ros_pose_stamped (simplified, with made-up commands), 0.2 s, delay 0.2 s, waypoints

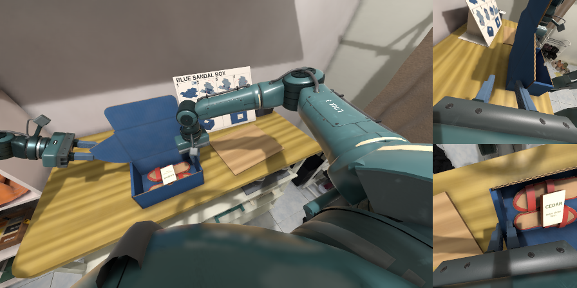R 466 -112 80, 1 0 -100, 0 100 0, 9. L 568 181 157, -1 -86 -50, -100 -1 2, 43. Base. Head -25 45. Camera 103 -35 523, 64 -30 -71, -42 -91 0
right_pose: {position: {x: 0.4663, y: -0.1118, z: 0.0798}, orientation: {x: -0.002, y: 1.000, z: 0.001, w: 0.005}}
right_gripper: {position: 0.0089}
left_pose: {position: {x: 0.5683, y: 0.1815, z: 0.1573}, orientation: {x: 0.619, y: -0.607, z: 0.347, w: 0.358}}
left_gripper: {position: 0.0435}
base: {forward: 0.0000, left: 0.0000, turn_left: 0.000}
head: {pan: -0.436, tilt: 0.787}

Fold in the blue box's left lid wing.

right_pose: {position: {x: 0.4670, y: -0.1117, z: 0.0803}, orientation: {x: -0.002, y: 1.000, z: 0.000, w: 0.003}}
right_gripper: {position: 0.0000}
left_pose: {position: {x: 0.5271, y: 0.1322, z: 0.1582}, orientation: {x: 0.617, y: -0.610, z: 0.344, w: 0.358}}
left_gripper: {position: 0.0656}
base: {forward: 0.0001, left: -0.0002, turn_left: 0.000}
